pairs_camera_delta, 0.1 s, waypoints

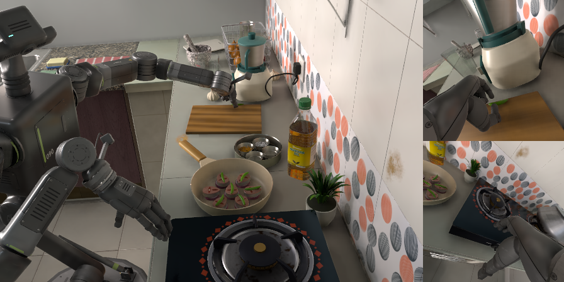R -154 189 920, 7 84 54, 98 6 -20, 96, tips 15 -12 123, 21 106 124, 4 106 125, -13 107 122, -28 104 102. L 100 -156 1723, 32 68 65, 12 65 -75, 5, tips 17 -33 106, 18 -61 108, 7 -43 74, -10 -41 66, -22 -39 59. Base. Camera 1631, -7 -84 -54

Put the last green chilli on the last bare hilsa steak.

R: position x=+0 y=+0 z=+0 rotation rx=+0.0 ry=+0.0 rz=+0.0 | L: position x=+1 y=+9 z=+6 grip=-4 thumb thumb_x=+0 thumb_y=-1 thumb_z=+0 index index_x=+1 index_y=+5 index_z=+0 middle middle_x=+0 middle_y=+0 middle_z=-2 ring ring_x=+0 ring_y=+0 ring_z=+0 little little_x=+0 little_y=+0 little_z=-1 | base forward=+0 left=-1 turn_left=+0.0
